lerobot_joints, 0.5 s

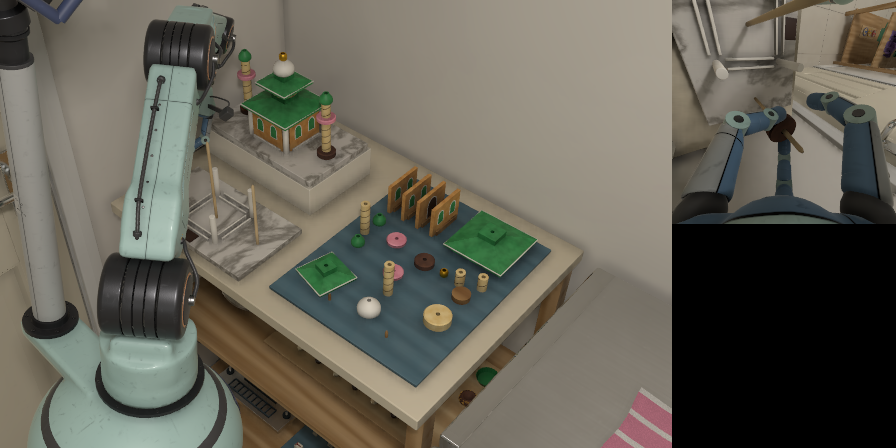R joints -43 45 70 11 86 -116, 314 402 129, -51 -9 -86, -80 41 43, 44, tips 0 -6 144, 32 19 147, -40 24 147. Torso joints 279. Base. Camera -419 -787 1180, 52 53 -67, 71 -70 0
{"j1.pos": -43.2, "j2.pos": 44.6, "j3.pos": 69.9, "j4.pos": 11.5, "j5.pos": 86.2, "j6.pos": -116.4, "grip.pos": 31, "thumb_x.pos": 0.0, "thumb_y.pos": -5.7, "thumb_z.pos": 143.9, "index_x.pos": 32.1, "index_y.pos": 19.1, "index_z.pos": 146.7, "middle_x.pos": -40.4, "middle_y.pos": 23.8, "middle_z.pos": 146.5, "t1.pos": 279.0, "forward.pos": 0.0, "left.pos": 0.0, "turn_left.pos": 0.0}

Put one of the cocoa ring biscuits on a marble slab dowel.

{"j1.pos": -42.5, "j2.pos": 51.9, "j3.pos": 71.5, "j4.pos": 11.4, "j5.pos": 77.4, "j6.pos": -118.8, "grip.pos": 20, "thumb_x.pos": 0.0, "thumb_y.pos": -2.7, "thumb_z.pos": 143.2, "index_x.pos": 32.1, "index_y.pos": 19.2, "index_z.pos": 146.6, "middle_x.pos": -33.4, "middle_y.pos": 18.6, "middle_z.pos": 145.6, "t1.pos": 279.0, "forward.pos": 0.1, "left.pos": 0.0, "turn_left.pos": 0.0}
